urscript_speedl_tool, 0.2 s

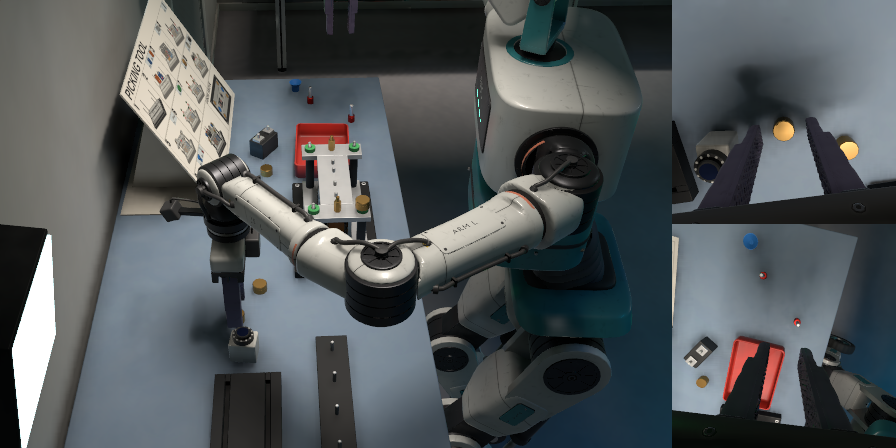R 20 752 1481, 0 100 0, 99 0 12, 32. L -147 950 892, 0 100 0, -4 0 100, 48. Base. Camera 981, 1 65 76, 100 -2 0

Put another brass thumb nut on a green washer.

speedl(in_tool([0.000, 0.000, 0.000, 0.00, 0.00, 0.00]), a=5) # right
rq_move(192) # right
speedl(in_tool([0.000, 0.000, 0.054, 0.00, 0.00, 0.00]), a=5) # left
rq_move(159) # left
set_base([0.000, 0.000, 0.00])
